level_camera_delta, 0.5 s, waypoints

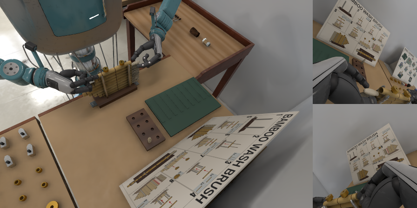R -165 452 385, 82 24 52, 55 -10 -83, 0, tips 21 44 80, 17 47 124, 6 43 75. L -30 465 487, -79 20 -57, -61 -18 77, 11, tips 15 -29 124, 16 -66 125, 7 -43 71. Base. Camera 586, 7 84 54, 100 -9 0

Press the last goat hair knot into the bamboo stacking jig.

R500500500t500500500i500503501m500500500 L526495500504502491501t500500500i500501500m500500504 B500500500
